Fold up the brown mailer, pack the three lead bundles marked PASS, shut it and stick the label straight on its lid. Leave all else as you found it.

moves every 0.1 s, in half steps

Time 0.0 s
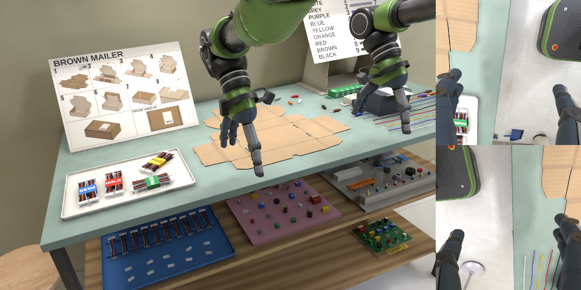C528 R601583433500600500461500592126t500425646i512574647m488574647e626495375 L510583399500600500539500408126t500575645i512426647m488426647e526490340

R501498498t500501500i500499500m500499500 L501498498t500499500i500501500m500501500
R489492501508494509500t500509500i500491500m500491500 L503494505511506497500t500491500i500509500m500509500
R472480508520486523500t500512500i500488500m500488500 L505486518525514493500t500488500i500512500m500512500
R457470512527480534500t500511500i500489500m500489500 L507478525538522491500t500489500i500511500m500511500
R450462514528474538500t500510499i500490499m500490499 L508474528545528491500t500489500i500511500m500511500
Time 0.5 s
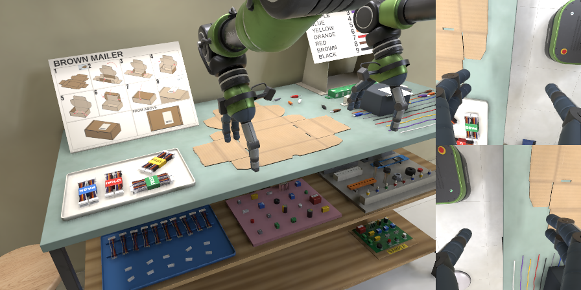C528 R595580435487599510455485588106t500438646i512561647m488561647e628498369 L511581403504599514531512406107t500563646i512439647m488439647e528494335

R448460513529472536500t500511500i500489500m500489500 L509474526549530492500t500489500i500511500m500511500
R448462513530472537500t500511500i500489500m500489500 L508476528548532494500t500489500i500511500m500511500
R450464512533470535500t500512500i500488500m500488500 L509476526547532496500t500489500i500511500m500511500
R451464510535470534500t500511500i500489500m500489500 L508476521547534498500t500489500i500511500m500511500
R453464504536470532500t500511500i500489500m500489500 L510476516546534502500t500489500i500511500m500511500
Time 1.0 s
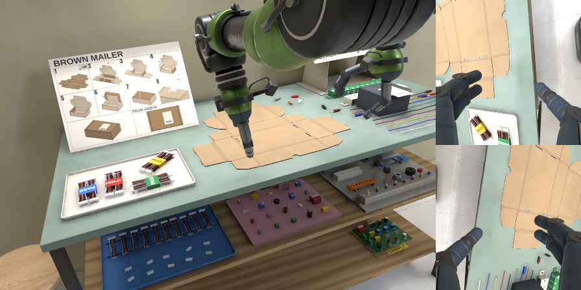C528 R584572438459588525445454570072t500455646i512544647m488544647e632503359 L513576409515588544510543410073t500546646i512455647m488455647e531501321

R456464501537470530500t500504500i500497500m500497500 L512476510547534504500t500489500i500511500m500511500
R459464496539470531500t500512498i500491499m500491499 L511476505546534506500t500489500i500512500m500512500
R462464494539470529500t500503500i500498500m500498500 L512476502546536508500t500488500i500512500m500512500
R463464491540468527500t500511498i500491499m500491499 L511476497545536512500t500488500i500512500m500512500
R466466489542470526500t500497500i500501500m500501500 L513476493543536516500t500487500i500513500m500513500
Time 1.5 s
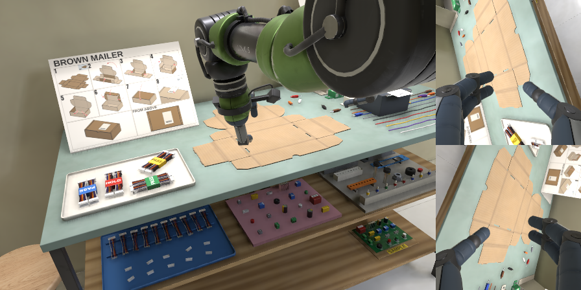C528 R574564438435568535445427541052t500466645i512535646m488535646e636506348 L515570411525571565486570430039t500528646i512473647m488473647e535505309

R474472490534476519500 L509482492534528513500t500487500i500513500m500513500
R486482491522486511500 L506488494520516508500t500494500i500505500m500505500
Lt500492497i500506498m500506498
Lt500496499i500505499m500505499
Lt500493497i500506498m500506498
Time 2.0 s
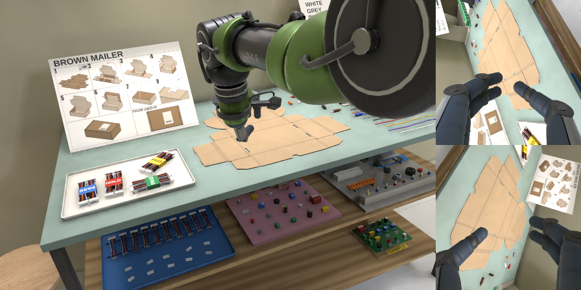C528 R571561437428559537447419527060t500461645i512538646m488538646e639507343 L516568410529564571476576440015t500516644i512484646m488484646e537507302

R503500499 Lt500487495i500510497m500510497
Lt500500501i500501501m500501501
L501498498t500498500i500502500m500502500
R503498497 L501498496t500506503i500497502m500497502
R504498495 Lt500504502i500498501m500498501
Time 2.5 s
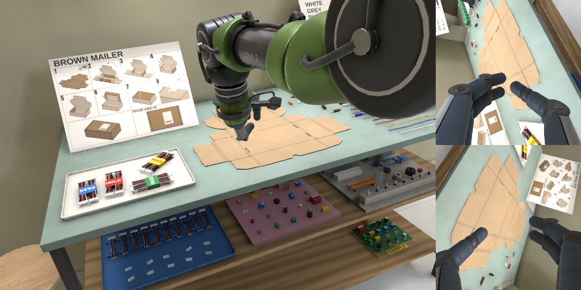C528 R572561437428559537447419527060t500461645i512538646m488538646e639507342 L516568410529564571476576440007t500512644i512488646m488488646e537507302

L501498496
hold
R501498498
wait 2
B501500500
B505499499
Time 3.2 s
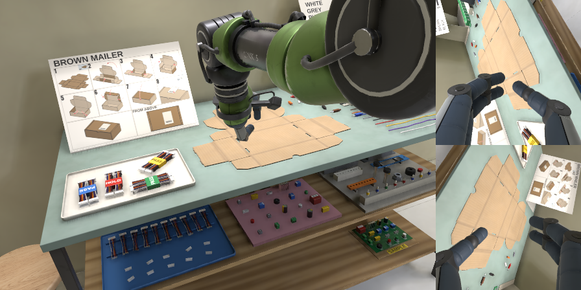C528 R572561437428559537447419527060t500461645i512538646m488538646e639507342 L516568410529564571476576440011t500515645i512486646m488486646e537507302

B514497498
B523495498
L500502506 B532493497
B539491495
B545489494
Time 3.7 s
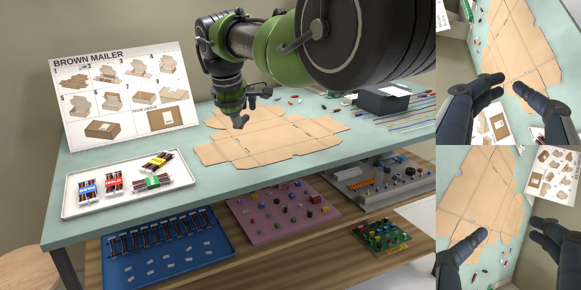C528 R571561453429559538448419527060t500461645i512538646m488538646e637507356 L515568428530564571475577441011t500515645i512486646m488486646e534507317

B550489494
B552488494
B553488494
B553488494
B551489494
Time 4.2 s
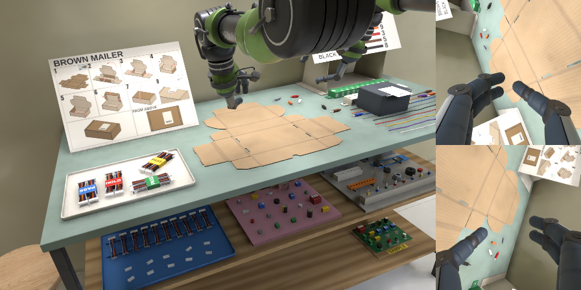C528 R570561484430559540448419529060t500461645i512538646m488538646e634507384 L513568459531565570474576441011t500515645i512486646m488486646e530507347

B547489495
B542491495
B535492496
B527494497
B518496498
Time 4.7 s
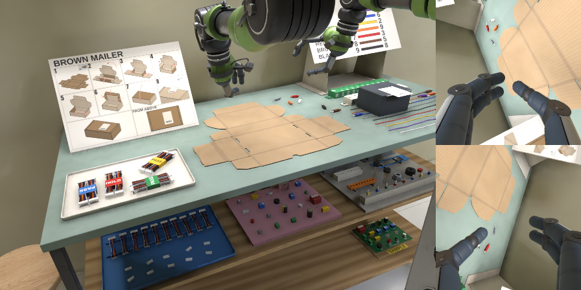C528 R569561504430559541449419530060t500461645i512538646m488538646e632507405 L512569481532565569473576441011t500515645i512486646m488486646e528507370

B509498499
hold
hold
hold
hold
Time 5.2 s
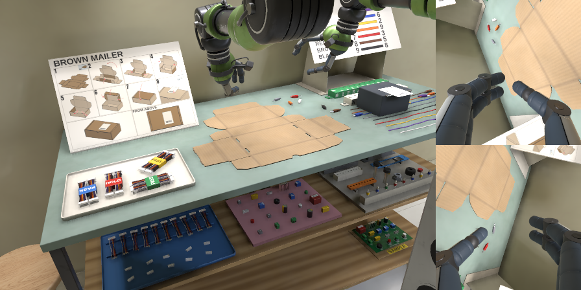C528 R569561504430559541449419529060t500461645i512538646m488538646e631507407 L512568481532564569473577442011t500515645i512486646m488486646e527507372

hold
R499502502 L499502502
R501510498e500510500 L501510498e500510500
R502524494e500528500 L502524494e500528500
R502544494e499544502 L502544494e499544502
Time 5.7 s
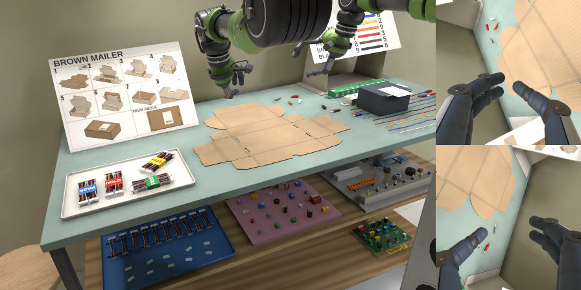C528 R569564505430559541449419530060t500461645i512538646m488538646e631509407 L512571482532565569473576442011t500515645i512486646m488486646e527508372

R501558496e499552504 L501558496e499552504
R500564500e499554504 L500564500e498554506
R500560500e499554504 L500560500e499554504
R500554500e499554502 L501554498e499554502
R501544498e500554500 L501546498e500554500
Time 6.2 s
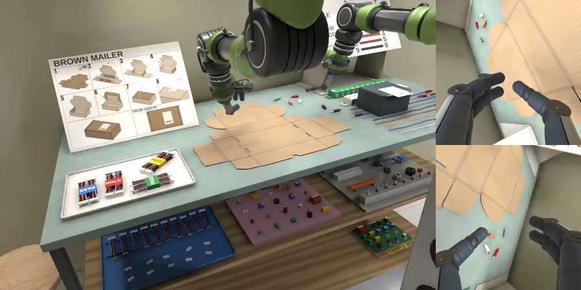C528 R569576505430559541449419530060t500461645i512538646m488538646e631520407 L512583482532564569473576442011t500515645i512486646m488486646e527519373

R501530496e500546500 L501532496e500546500
hold
hold
hold
hold
R488516524 L506516533
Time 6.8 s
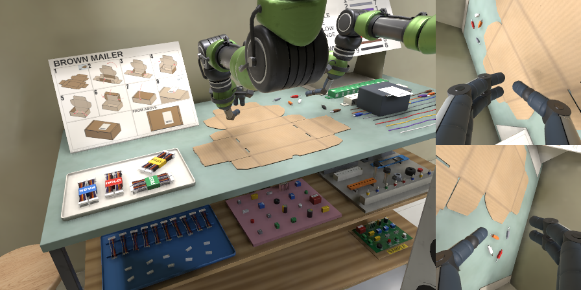C528 R569579505430559541449419530060t500461645i512538646m488538646e631526407 L512587482532565569473576442011t500515645i512486646m488486646e527525372

R476532549 L512532569
R468542570 L516544597
R464546577 L516548603
R464546577 L512544588
R466542569500500500500 L511540564
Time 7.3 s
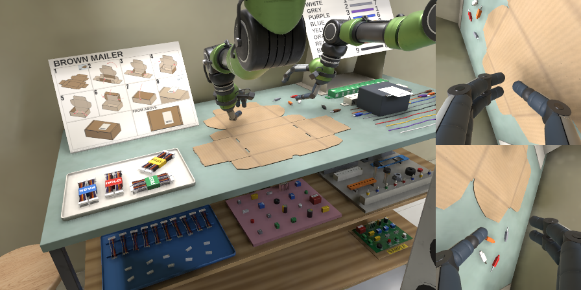C528 R563588518430559541449419530060t500461645i512538646m488538646e625522422 L515596499533564569473577442011t500515645i512486646m488486646e523520391

R477528547 L508532536
L504528514
L502524501
L501522498
L501516498
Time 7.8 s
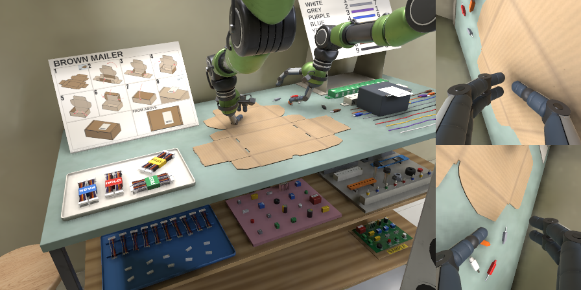C528 R560592524430559541449419529060t500461645i512538646m488538646e622519430 L516602504533564569473577442009t500512644i512486646m488486646e522516399

Lt500503501
Lt500506502
Lt500507503
Lt500509503
Lt500510503
Lt500511504
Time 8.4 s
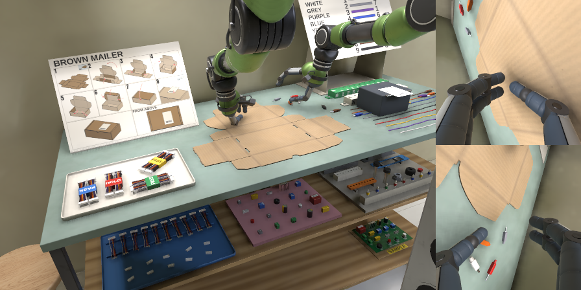C528 R560591524430559541449419529060t500461645i512538646m488538646e621518431 L515602504532565569472576441007t500511644i512486646m488486646e522516400

Lt500512504
R497500501 Lt500512504
Lt500513504
Lt500514504
hold
R500500500 Lt500515505
Lt500516505
hold
R496510501 Lt500517505
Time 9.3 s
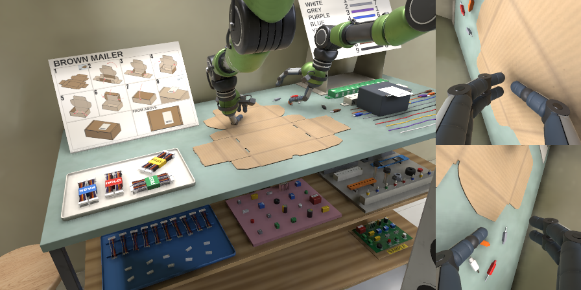C528 R560592525430559541449419529060t500461645i512538646m488538646e621518431 L516602504532565569472576442009t500512644i512486646m488486646e522516400

R487526502
R479534502 Lt500518505
R472530502 Lt500518505
R472518504 Lt500519505
R471508506
